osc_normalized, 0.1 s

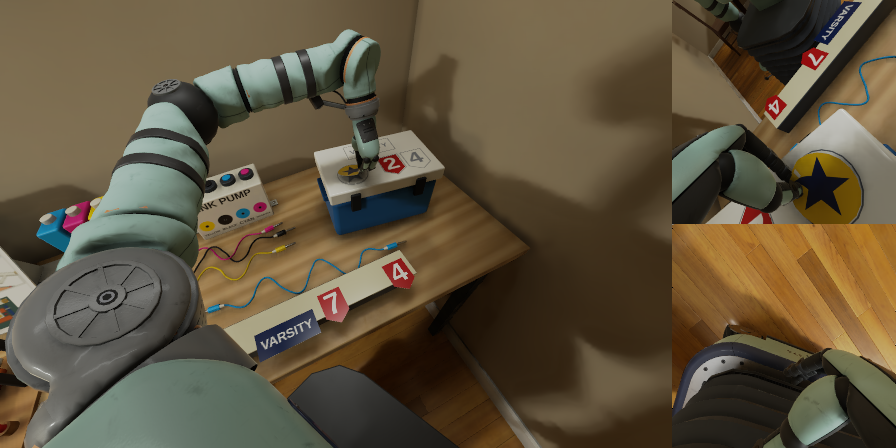R 57 -210 404, 35 82 -45, -28 -37 -89, 81, tips 13 -10 103, 18 89 104, 3 90 105. L 512 285 997, 21 26 -94, 48 81 33, 0, tips 13 -33 104, 14 -42 105, 5 -38 52. Base. Head 36 44. Camera 131 49 1347, 48 42 -77, 58 -81 -8

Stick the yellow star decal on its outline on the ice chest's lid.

[0.000, 0.000, 0.000, 0.000, 0.000, 0.000, -1.00, 0.000, 0.000, 0.000, 0.000, 0.000, 0.000, 0.000, 0.000, 0.000, 0.000, 0.002, -0.011, -0.080, 0.057, 0.001, 1.00, 0.000, 0.000, 0.000, 0.000, 0.000, 0.000, 0.000, 0.000, 0.000, 0.000, 0.000, 0.000, 0.000, 0.000]
